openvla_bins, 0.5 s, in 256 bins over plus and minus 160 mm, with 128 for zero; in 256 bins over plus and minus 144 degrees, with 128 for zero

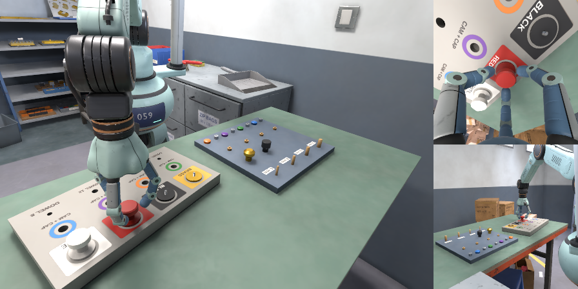R -164 113 447, -4 88 47, 88 25 -39, 43, tips 0 -29 146, 26 15 147, -25 15 146. Base. Camera 383, 4 -88 -47

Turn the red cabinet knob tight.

128 128 128 130 80 103 77 128 128 128 128 128 128 128 128 128 128 128 128
